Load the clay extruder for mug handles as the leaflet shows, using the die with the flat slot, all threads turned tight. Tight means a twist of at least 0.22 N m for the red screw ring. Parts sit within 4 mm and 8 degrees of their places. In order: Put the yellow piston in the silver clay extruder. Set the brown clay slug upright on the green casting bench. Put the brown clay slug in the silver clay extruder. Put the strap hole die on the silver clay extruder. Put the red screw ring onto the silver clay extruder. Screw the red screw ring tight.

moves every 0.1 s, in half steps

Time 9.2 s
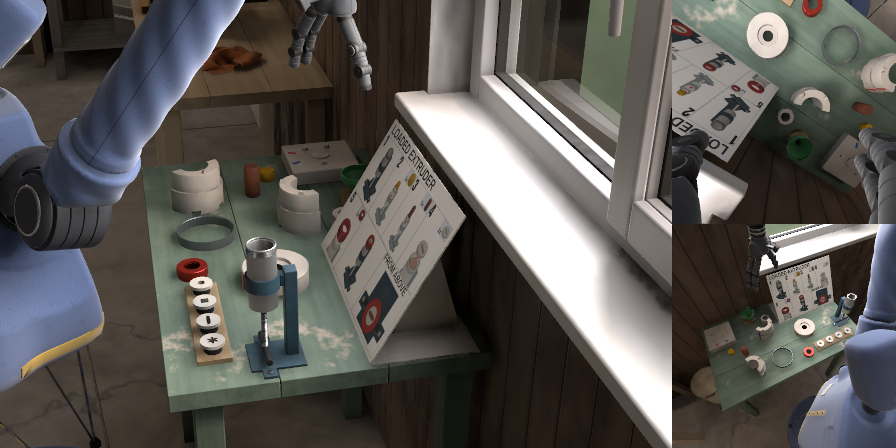C528 R496658705500600500432500573152t500408677i515590678m485590678e461577600

R496498500
B498503501
B492509504
B484519509
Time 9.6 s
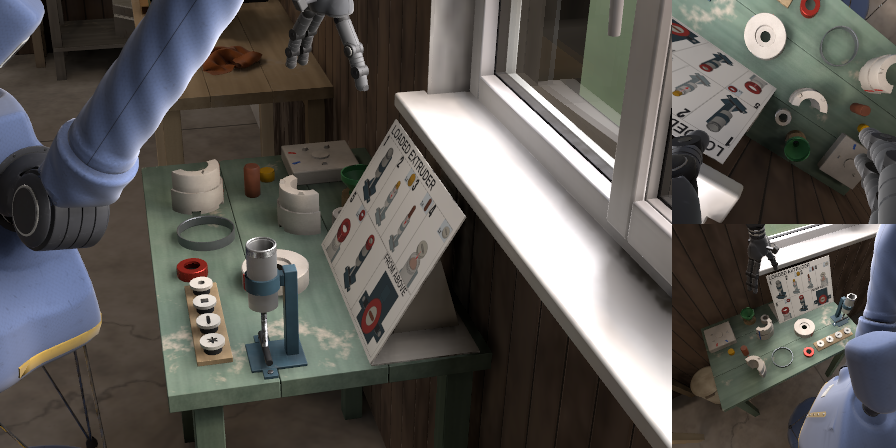C528 R493659707499600500431500573152t500408677i515590678m485590678e460577601

B476528513
R490492503 B470536517
B464543520
B459548522
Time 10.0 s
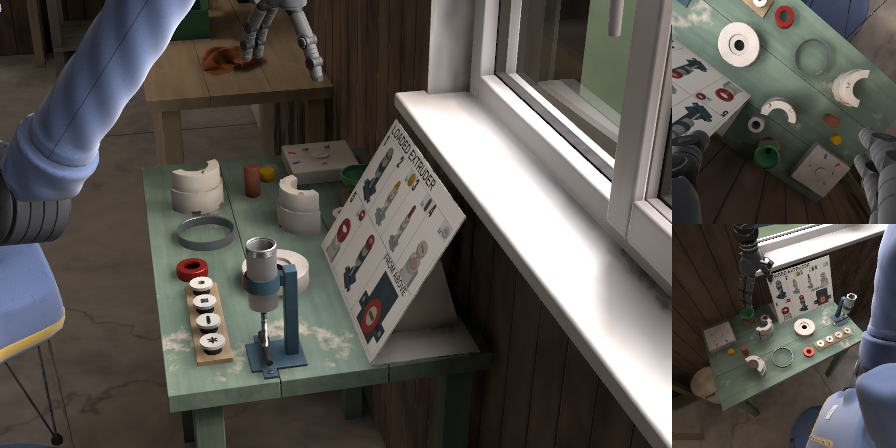C528 R468658718500600500427500569152t500408677i515590678m485590678e443577609

B457550523
B456551524
R499498498 B457550523
B460547522
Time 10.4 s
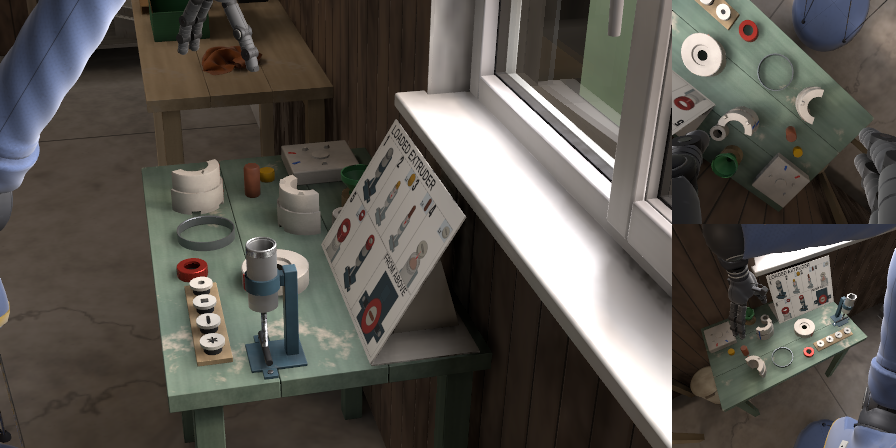C528 R436658729500600500423500564152t500408677i515590678m485590678e419577619

B464542520
B470536516
B478527512
B485518508
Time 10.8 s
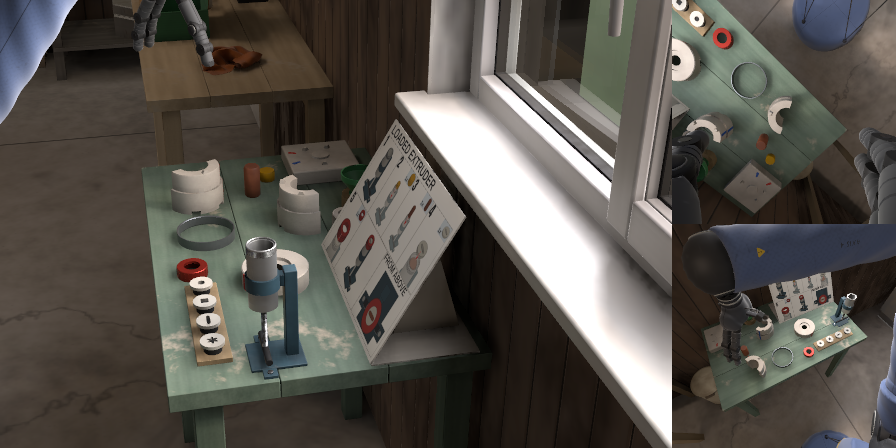C528 R415658736500600500420500560152t500408677i515590678m485590678e401577626

B493508504
hold
hold
hold
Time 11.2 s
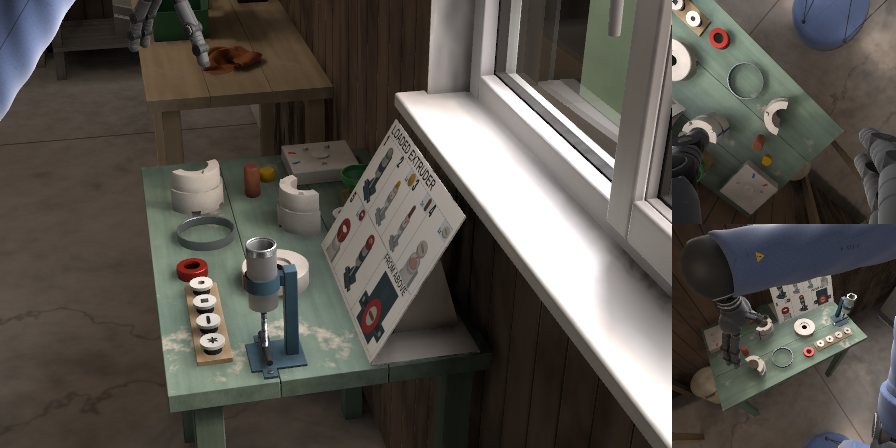C528 R414659736500600500420500560152t500408677i515590678m485590678e398578626

hold
hold
hold
hold
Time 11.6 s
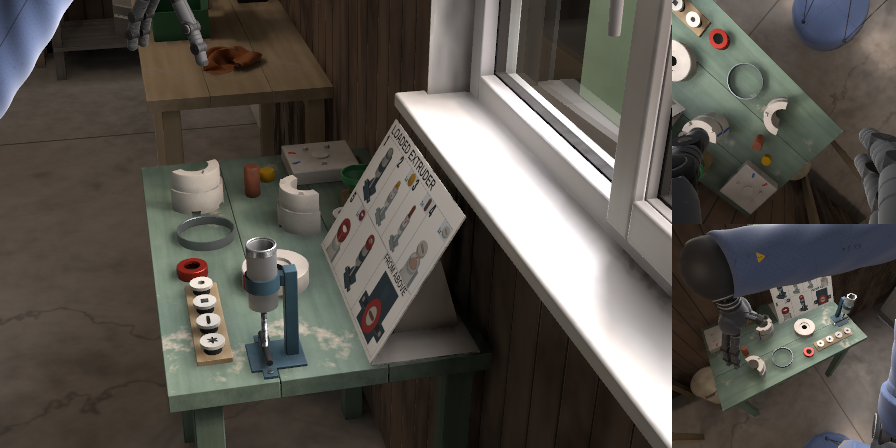C528 R413658736500600500420500560152t500408677i515590678m485590678e398577626

R510520511t500503500i500497500m500497500
R526544525t500512500i500489500m500489500e524516521
R545572540i500488500m500488500
R556588548t500510499i500489499m500489499
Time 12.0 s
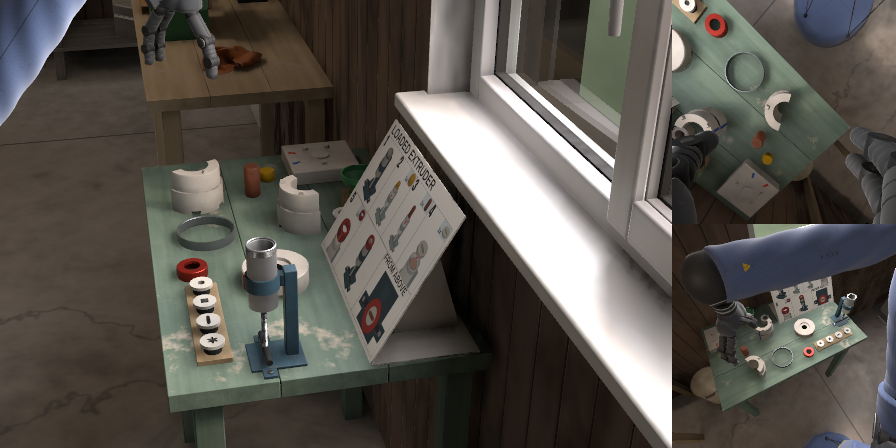C528 R419667741500600499420500560140t500418677i515580679m485580679e402580631

R562598552t500508499i500490499m500490499
R565602554t500507500i500489500m500489500
R565602554t500506500i500488500m500488500
R564600555504504498500t500506500i500488500m500488500
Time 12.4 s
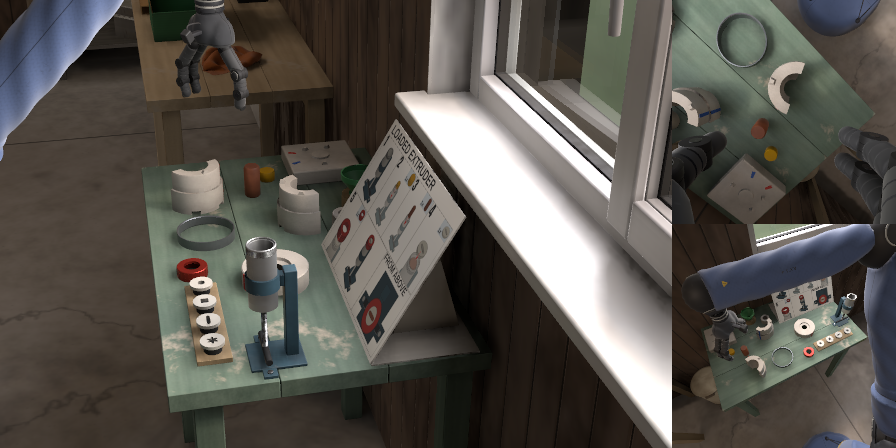C528 R433688752499600499420500560118t500427677i515567678m485567678e412588644

R564602555503520496500t500507500i500488500m500488500e557566561
R565602554501536497500t500508500i500488500m500488500
R565606554502548499500t500508500i500488500m500488500
R563604554504552498500t500509500i500488500m500488500
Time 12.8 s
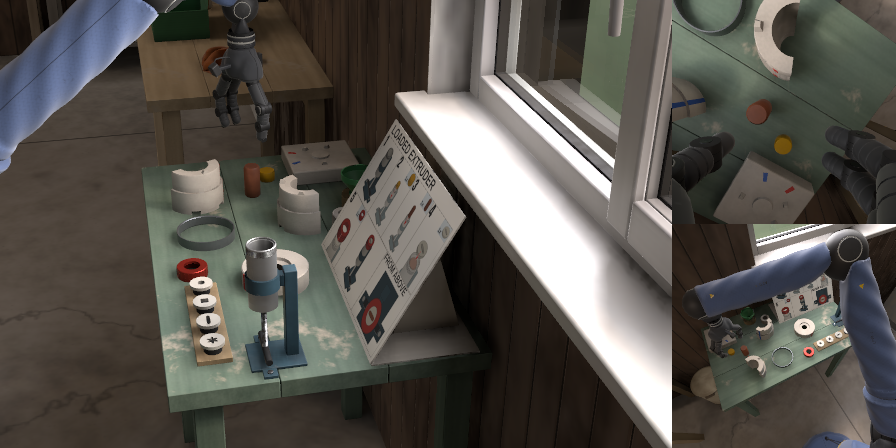C528 R448713765499600499439500579092t500437677i515551678m485551678e422601658

R557600547503548496500t500509500i500488500m500488500
R547592541503538496500t500510500i500488500m500488500e543576550
R530574528502524499500t500510500i500495500m500495500
R518554513502512499500t500510500i500495500m500495500
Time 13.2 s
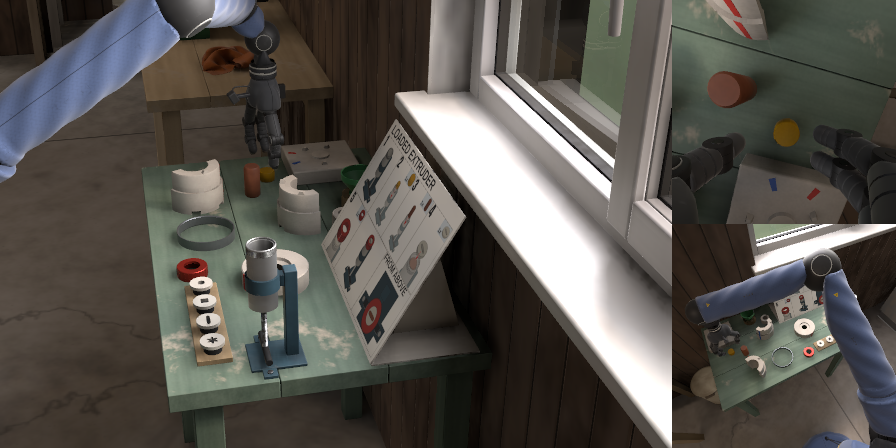C528 R457732773499600499459501591069t500449677i515540678m485540678e429615669

R504524504t500512500
R498506501t500502500i500499500m500499500
Rt500506499i500493499m500493499
Rt500503500i500499500m500499500
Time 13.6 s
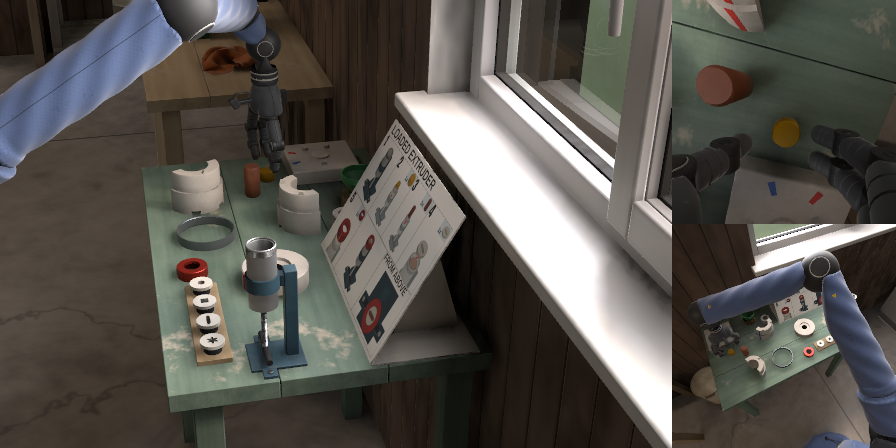C528 R458734773500600500460500592057t500456676i515536678m485536678e430617669

Rt500505500
Rt500503500i500499500m500499500
R496494500t500502500i500501500m500501500
Ri500501500m500501500
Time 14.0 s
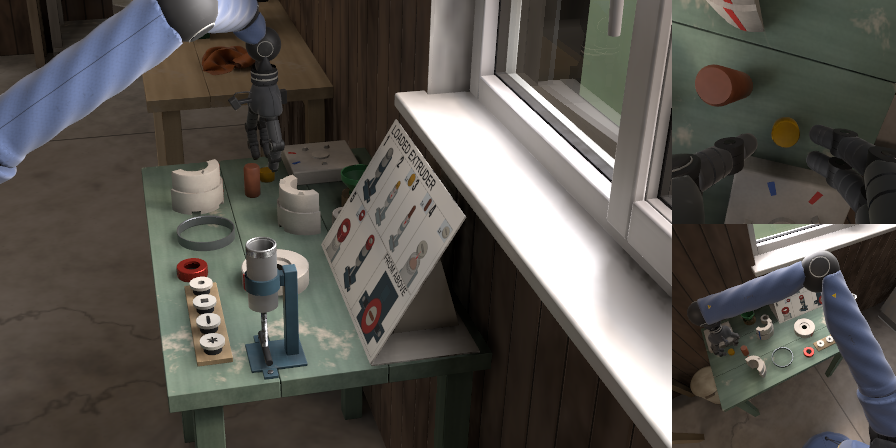C528 R458734773500600500460500592053t500460676i515536678m485536678e431617669

R496494500t500501500
hold
hold
R496514497t500503500i500497500m500497500
R496532497i500498500m500498500
